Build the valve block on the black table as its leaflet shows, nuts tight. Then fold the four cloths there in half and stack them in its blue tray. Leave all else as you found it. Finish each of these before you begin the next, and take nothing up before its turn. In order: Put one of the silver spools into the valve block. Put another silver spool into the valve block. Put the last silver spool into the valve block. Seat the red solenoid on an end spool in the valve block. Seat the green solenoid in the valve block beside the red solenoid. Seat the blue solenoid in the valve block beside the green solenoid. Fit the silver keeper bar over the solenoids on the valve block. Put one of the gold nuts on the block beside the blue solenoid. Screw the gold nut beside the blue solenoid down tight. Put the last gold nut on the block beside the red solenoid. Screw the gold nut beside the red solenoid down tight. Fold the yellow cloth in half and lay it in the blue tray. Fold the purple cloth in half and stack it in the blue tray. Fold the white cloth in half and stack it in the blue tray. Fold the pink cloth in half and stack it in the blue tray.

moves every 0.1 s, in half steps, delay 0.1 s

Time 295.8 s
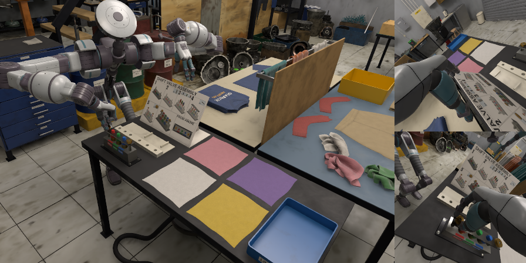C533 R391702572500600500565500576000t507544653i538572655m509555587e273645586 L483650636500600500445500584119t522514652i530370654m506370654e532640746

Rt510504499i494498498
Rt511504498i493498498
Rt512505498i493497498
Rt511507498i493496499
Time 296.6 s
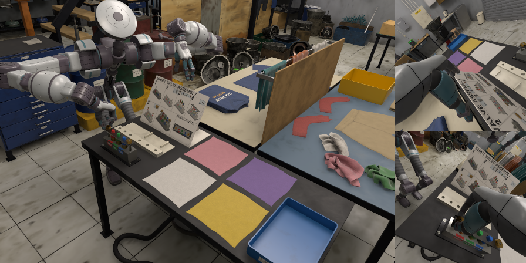C533 R391702573500600500565500576009t523538654i524579655m509555587e273645586 L483650636500600500445500584119t522514652i530370654m506370654e532640746

Rt499495499i500505500
Rt495497500i505503500
Rt488501500i512499500
Rt483506500i515494500
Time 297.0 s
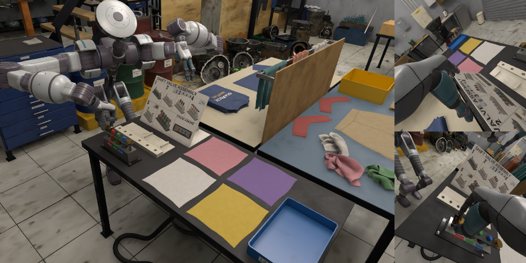C533 R391702572500600500565500576016t520533653i527584655m509555587e273645586 L484650636500600500445500584119t522514652i530370654m506370654e532640746

Rt485509500i514492500
Rt493509500i506491500
Rt502509500i499491499
Rt507510499i494490498
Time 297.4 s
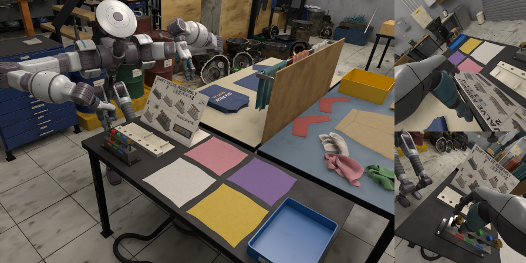C533 R391702572500600500565500576002t504542654i542575655m509555587e273645586 L484650636500600500445500584119t522514652i530370654m506370654e532640746

Rt509507499
Ri496496499
Rt508505499i496497498
Rt509505499i495498498
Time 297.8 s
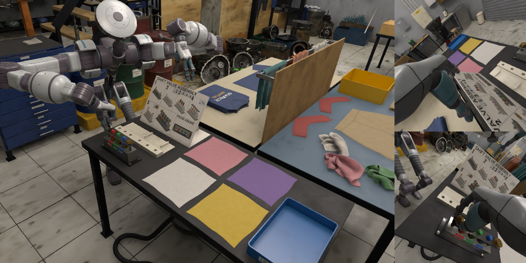C533 R391702572500600500565500576000t507543653i537572655m509555587e273645586 L484650636500600500445500584119t522514652i530370654m506370654e532640746

Rt511505499i494498498
Rt512505498i493497498
Rt512506498i493496498
Rt511507498i493495498
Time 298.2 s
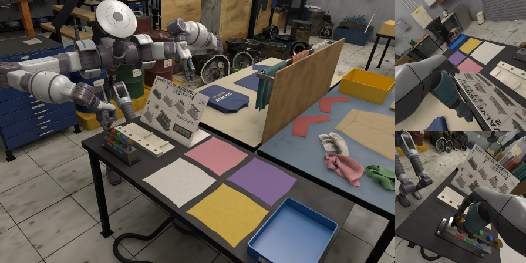C533 R391702572500600500565500576007t514539654i531577655m509555587e273645586 L484650636500600500445500584119t522514652i530370654m506370654e532640746

Rt510508498
Rt505499500i496501500
Rt503497500i499503500
Rt501495500i499505500
